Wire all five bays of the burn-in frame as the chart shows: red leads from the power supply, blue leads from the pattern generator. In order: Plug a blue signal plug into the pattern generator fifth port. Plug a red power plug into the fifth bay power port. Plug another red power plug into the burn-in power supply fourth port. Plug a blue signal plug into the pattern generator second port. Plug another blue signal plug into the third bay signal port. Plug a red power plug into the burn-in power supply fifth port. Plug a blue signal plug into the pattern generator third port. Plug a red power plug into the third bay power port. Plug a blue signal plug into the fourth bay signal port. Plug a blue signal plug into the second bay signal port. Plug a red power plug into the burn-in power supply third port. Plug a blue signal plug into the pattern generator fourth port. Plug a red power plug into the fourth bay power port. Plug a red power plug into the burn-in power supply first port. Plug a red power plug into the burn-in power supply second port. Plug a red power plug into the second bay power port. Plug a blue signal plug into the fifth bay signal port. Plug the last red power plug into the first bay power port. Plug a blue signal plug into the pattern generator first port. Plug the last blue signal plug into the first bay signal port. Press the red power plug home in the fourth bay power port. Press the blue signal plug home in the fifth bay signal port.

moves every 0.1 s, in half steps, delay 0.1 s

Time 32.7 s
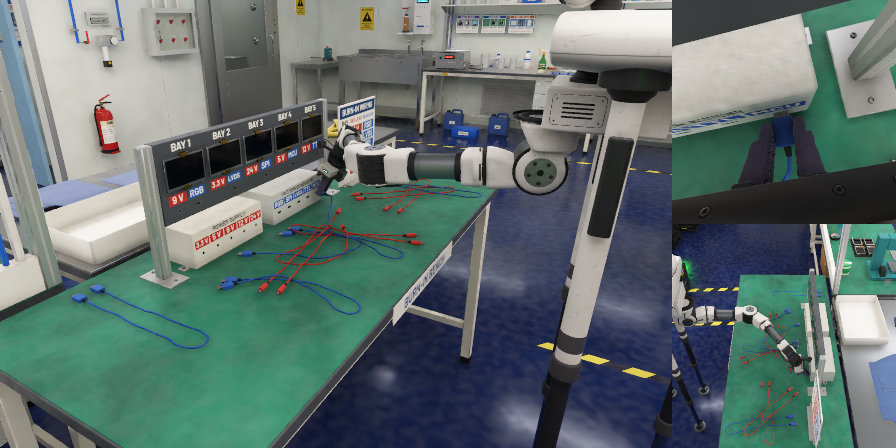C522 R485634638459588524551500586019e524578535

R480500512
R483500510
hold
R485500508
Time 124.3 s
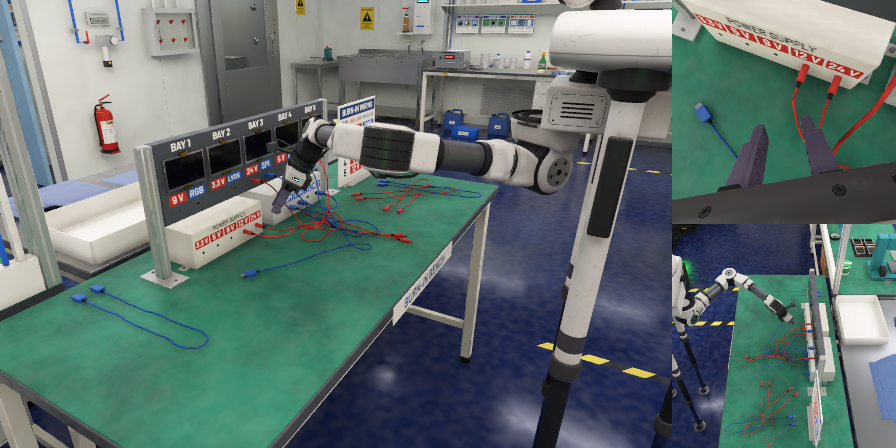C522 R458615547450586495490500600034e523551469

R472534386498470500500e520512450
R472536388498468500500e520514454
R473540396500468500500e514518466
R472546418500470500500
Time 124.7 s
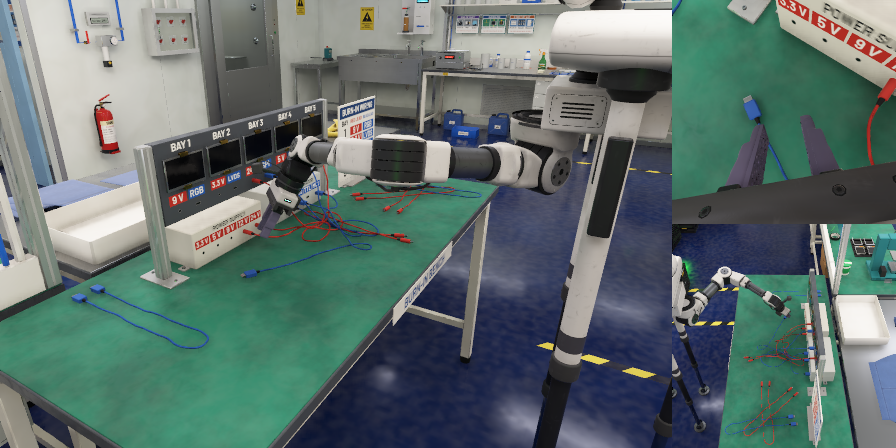C522 R452623522453587483466500594034e528555458

R473550444500472500500
R478546469500476500500
R482536484500482500500
R491520493
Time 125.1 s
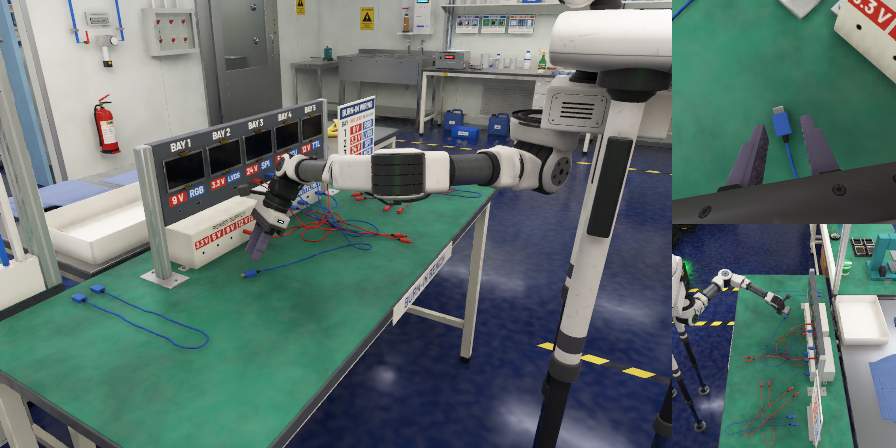C522 R447632513456587476451500587034e527561458

hold
hold
hold
R500514496500498500500
R501526494
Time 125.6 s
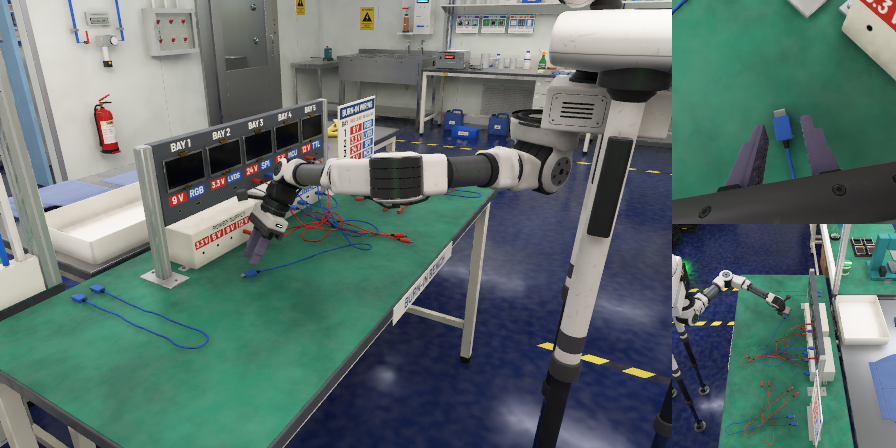C522 R447633513457587475450500587034e527561459

R501534492
R501530494e498512502
R499526496e498506504
R498522500
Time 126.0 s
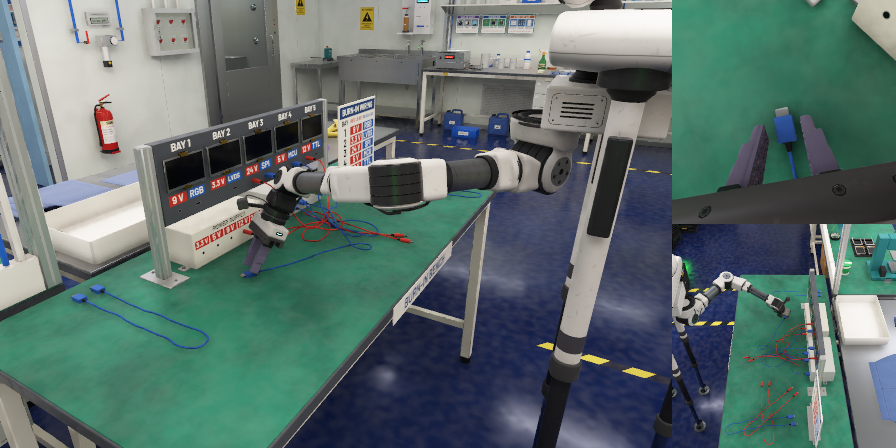C522 R447639512457587475450500586034e526564459

R498514500
hold
hold
R500500500500500500476
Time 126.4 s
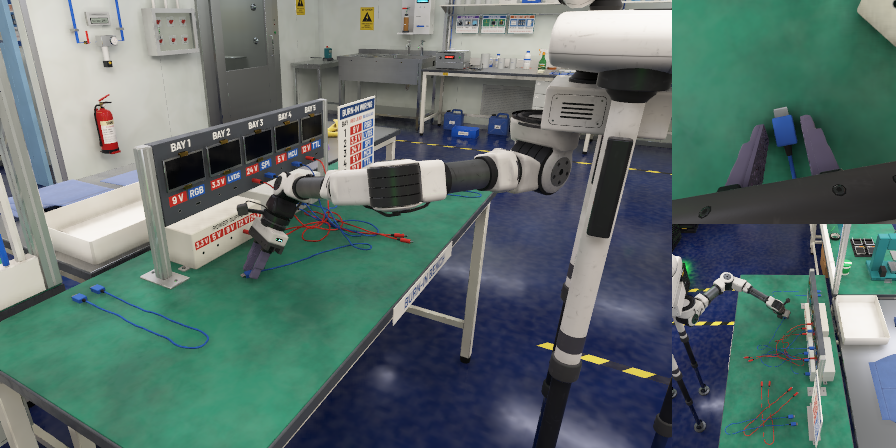C522 R447642511457587475450500586034e526565459

hold
hold
hold
hold
hold
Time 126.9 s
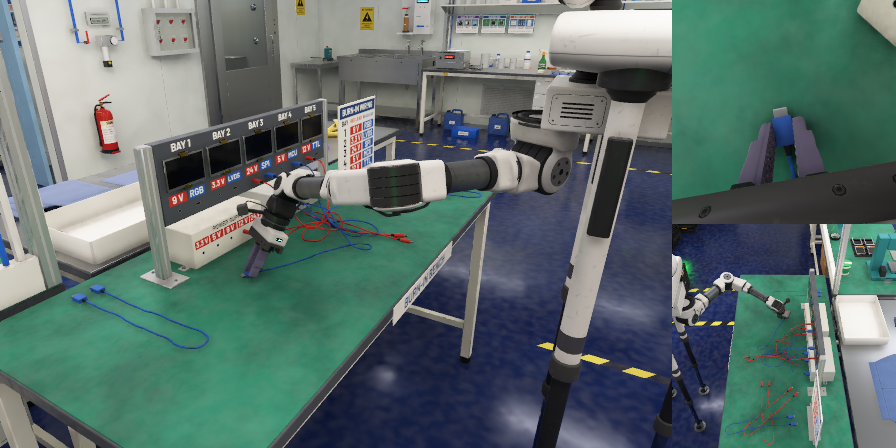C522 R447642511457587475450500586019e526565459

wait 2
R504484502500506500500
R507464507500514500500
R510436517500524500500
R510422530500532500500e514452484
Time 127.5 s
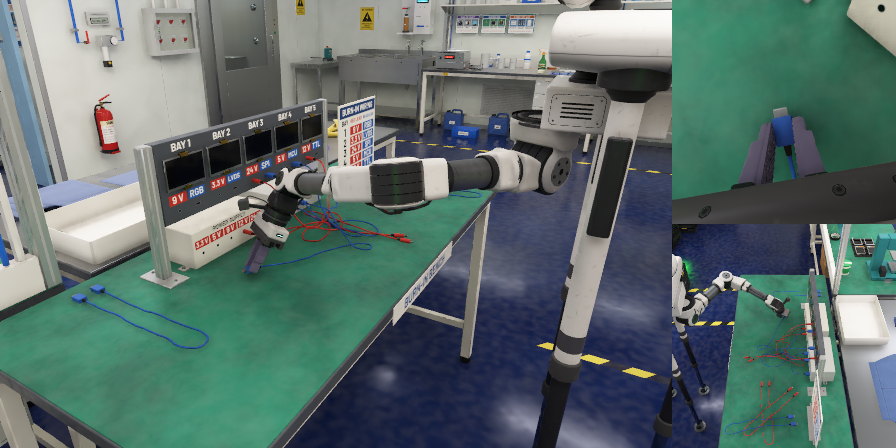C522 R448635513455587479457500590019e528562456

R509426541500538500500
R504438551500540500500
R501446559500542500500
R498448562500542500500
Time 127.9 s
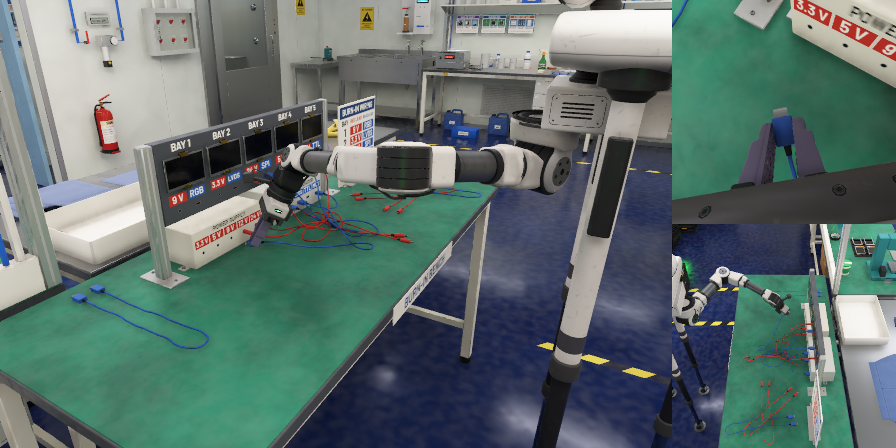C522 R449623521451587490479500598019e529556455

R500448564500542502500e496478514
R500448564500540502500
R500448564500542500500
R498450562500542500500
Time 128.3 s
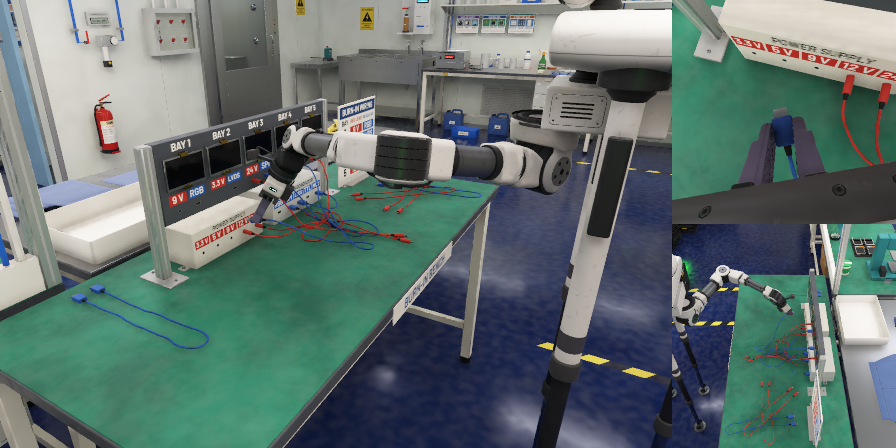C522 R449612535450587506512500599019e529551458

R497456558500542500500
R493464558500540500500e489496523
R476474563500536500500e481500540
R463482570500532502500
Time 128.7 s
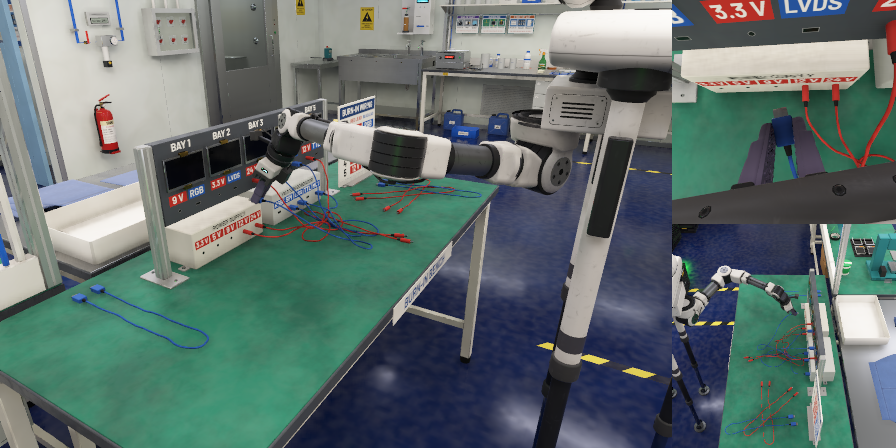C522 R447604547454587519538500592019e526551463

R460494560500526502500
R465500542502518502500
R471502525502508500500
R476500515
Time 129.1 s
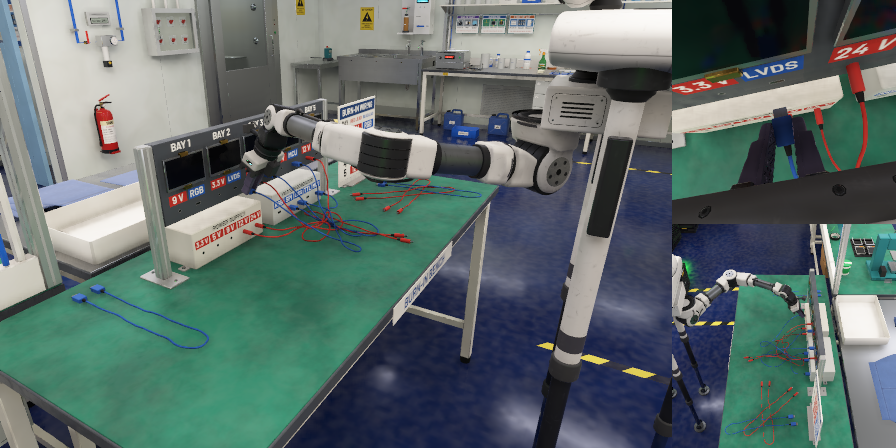C522 R439604557457587525551500586019e522555472

R487500508
hold
R500500500
hold
hold
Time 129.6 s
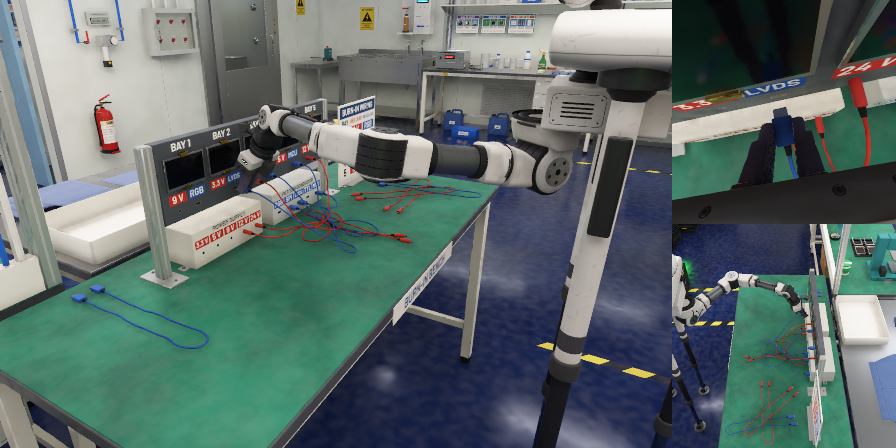C522 R438604558457587525551500586019e521555474

R498500502498502498500
R496498503
R493498507
R489500507
R487500506
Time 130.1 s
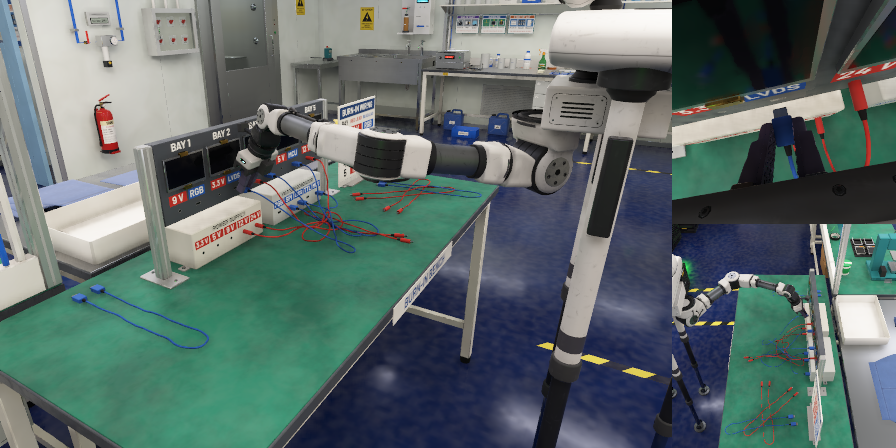C522 R437603559458587525551500586019e520555476

R487500508
R487498508
R487500508
R485500508
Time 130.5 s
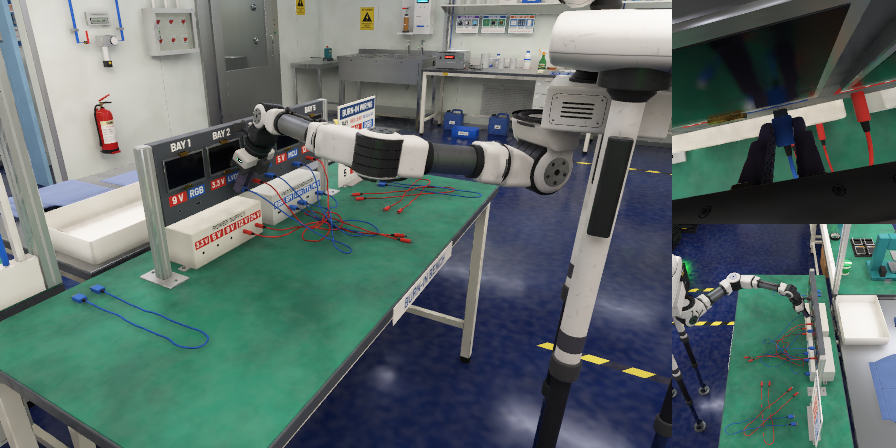C522 R435603560458588525551500586019e520556479

R483500510e498498514
R483500510e496498516
R483500510e499498512
hold
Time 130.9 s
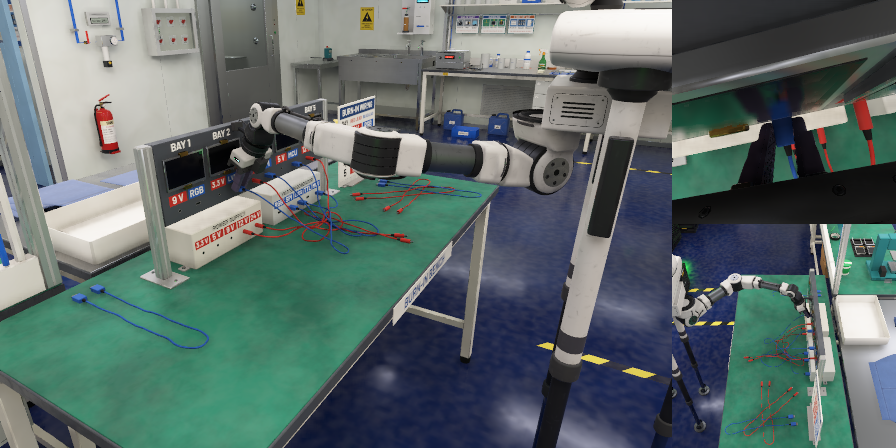C522 R433603561459588524551500586019e519556482

R487500506
R494500503
R502500498
hold
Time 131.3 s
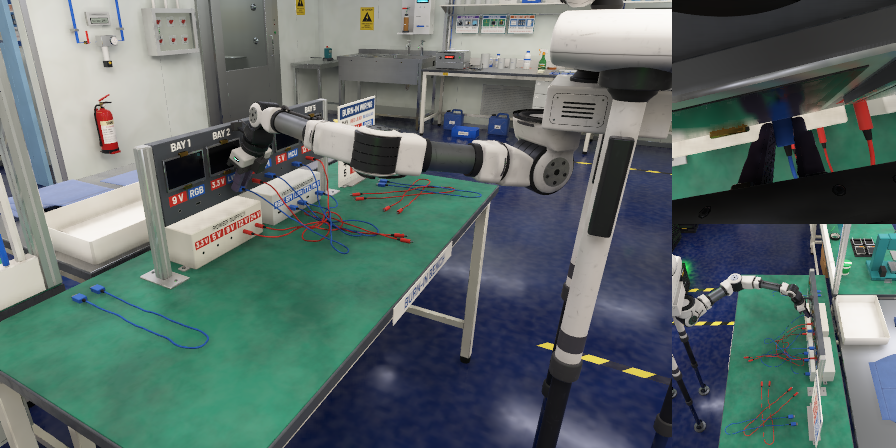C522 R433603561459588524551500586019e519555482

R502500498
hold
hold
R502500498500502498515
hold
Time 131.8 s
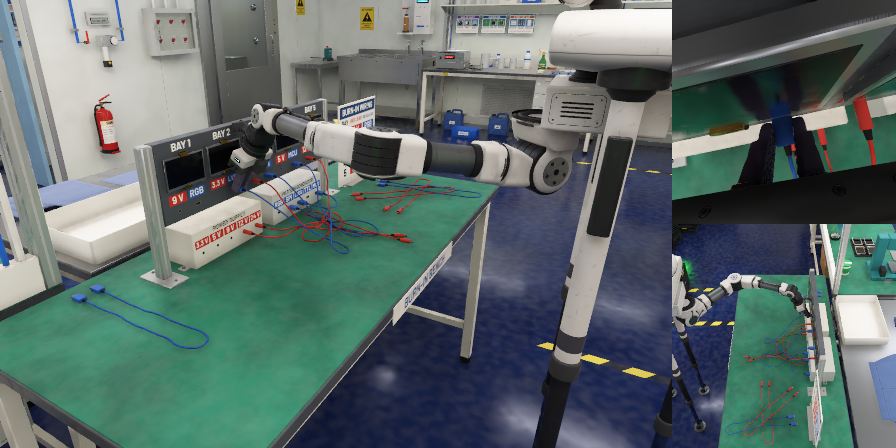C522 R433604561458587525551500586019e519556480

hold
hold
hold
hold
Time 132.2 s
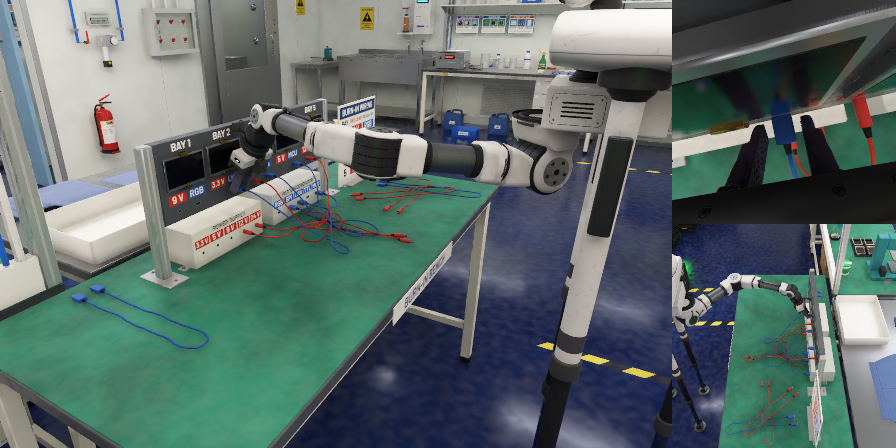C522 R433604560459587526552500585034e520556480

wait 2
R509486495500500502492
R522472489
R538460483500504502500
R550462484500512502500e520476450
R554476491500524502500e518488452
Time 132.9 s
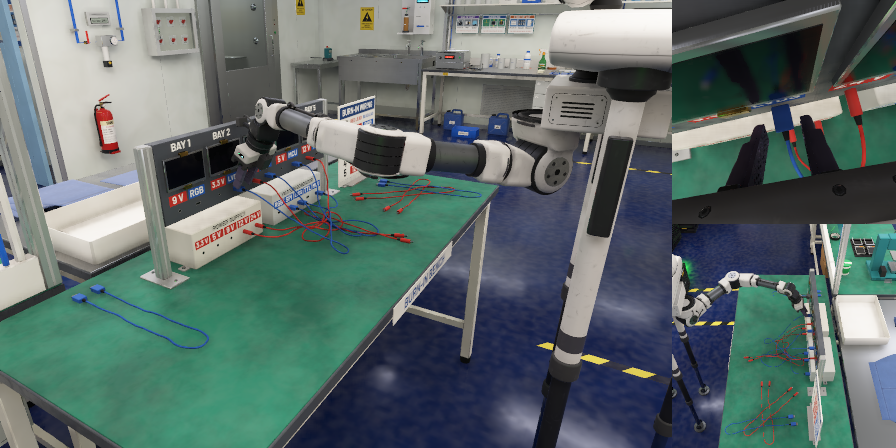C522 R439598558458587526553500585026e522552473

R550494500500534500500e513504461
R548510506500540498500e510520465
R549516508500542498500e510524467
R552516506500542500500
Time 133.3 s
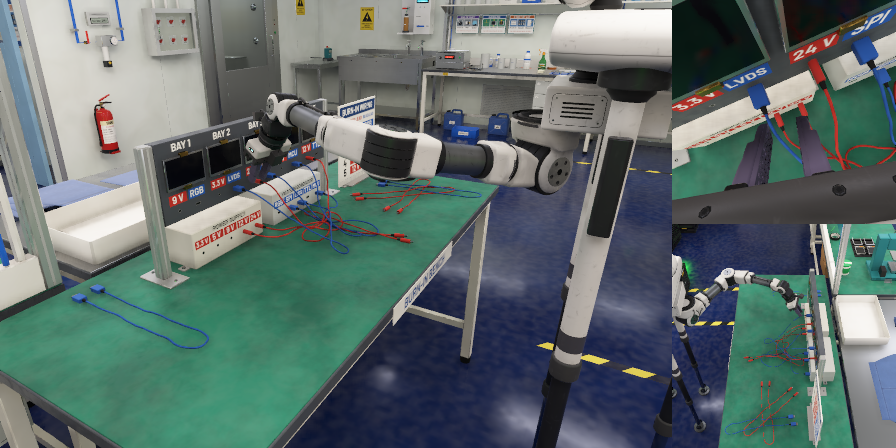C522 R449597558465587535572500570026e524554465

R552514506500542500500
R550516506500542500500
R552516506500542500500
R552516506500540500500e506524483
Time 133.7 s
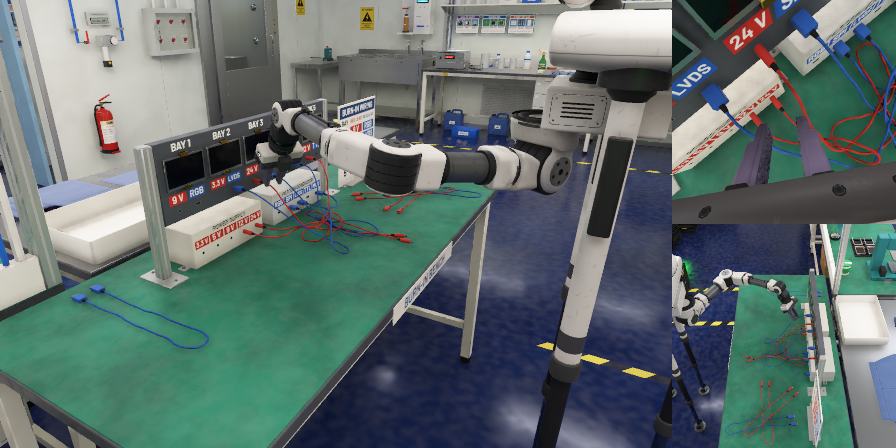C522 R459600560476586544589501546026e526560461

R552516506500540500500e503520488
R552514506500540500500e503522490
R552516504498542500500e503522492
R552516504498542500500e500520498
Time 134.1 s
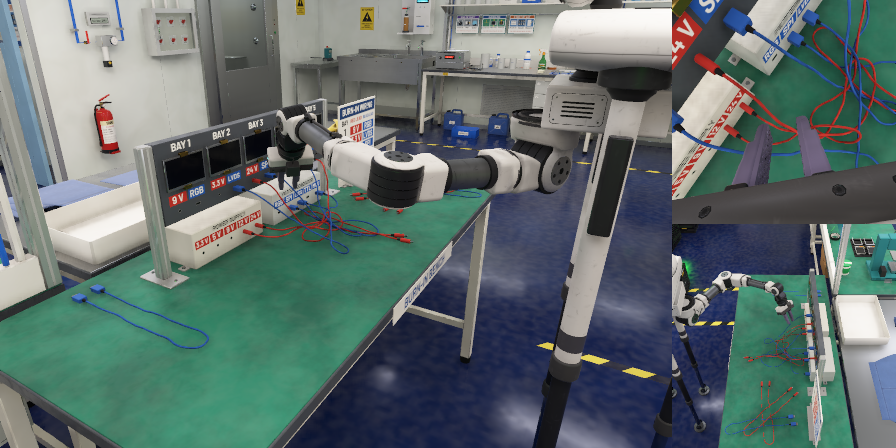C522 R470603561489586549598501520026e527565458

R552516504500542500500
R552516504500540498500
R550516502500540500500
R552516504500542500500
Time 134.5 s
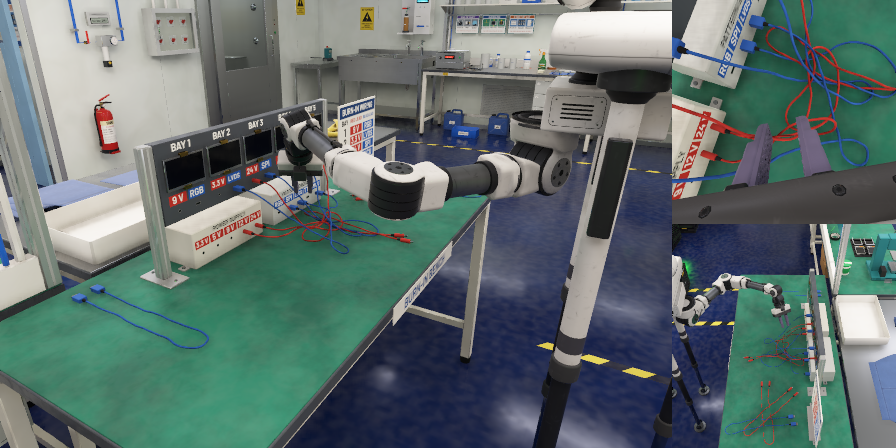C522 R480606562504587550600500491026e527569458

R552516502500542500500e497516506
R552516504498540500500e497512508
R552516502498540500500e495510511
R552516502500542500500e495512511
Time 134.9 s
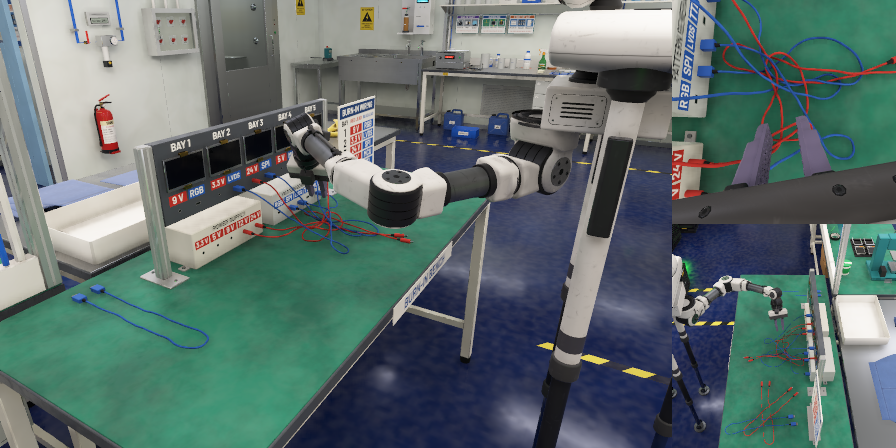C522 R489609562516587547594501467026e526572459

R552516501500542500500
R550512500500540500500
R550514502498540500500
R550516502498542500500
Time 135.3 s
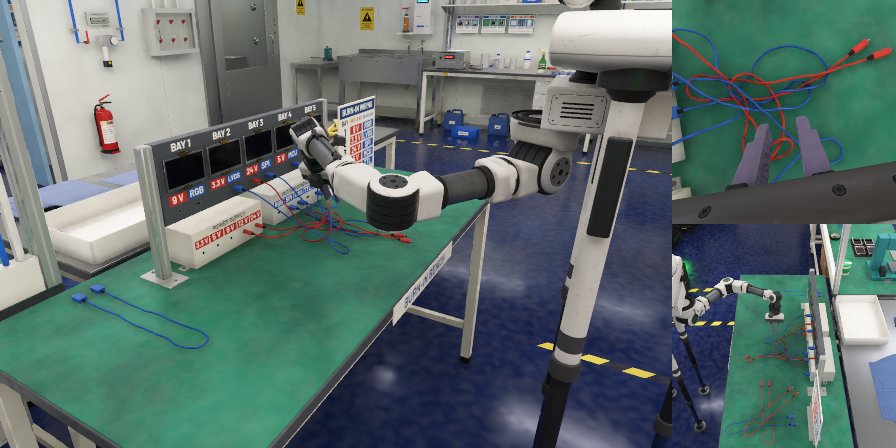C522 R501612562530587540579501439026e525575461

R552516501500542500500e494510515
R551516498500540500500e494508515
R550516500500540500500e494506515
R550516500498542500500e491504521
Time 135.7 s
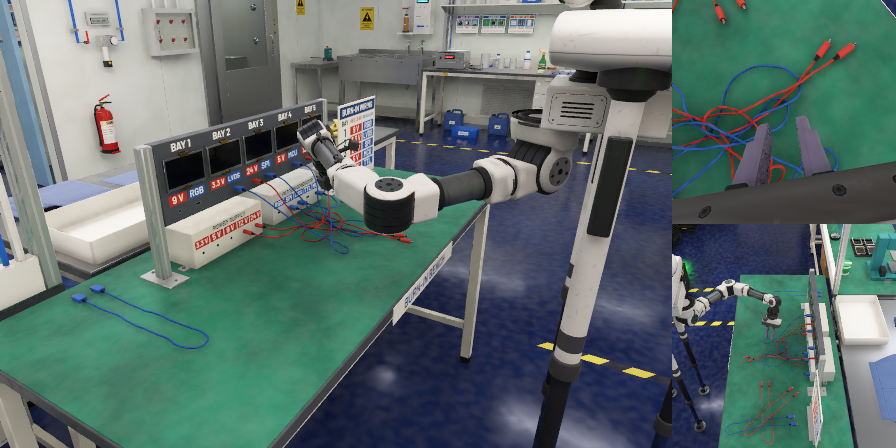C522 R511615562540587529559500419026e524577465

R550516500498542500500
R548514500500540500500
R548516500500540500500
R549516498500542500500
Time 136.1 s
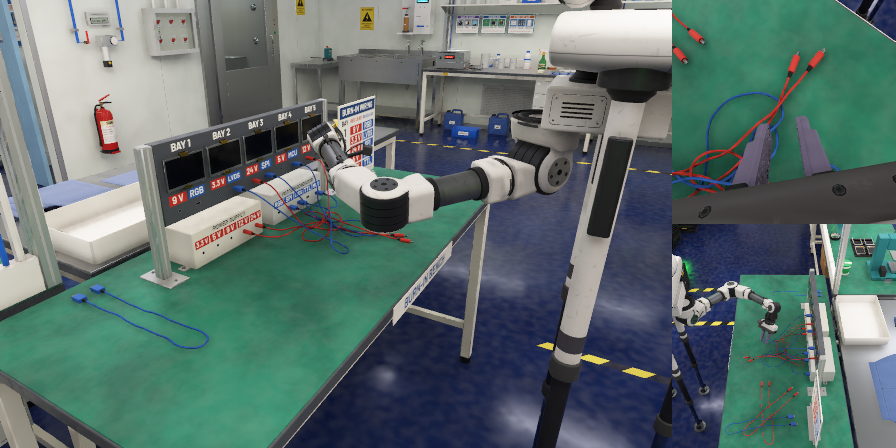C522 R521618562547587517533500406026e522579469

R548516500500542500500e490502529
R546514500500540500500
R547514498498540500500
R547516498500540500500
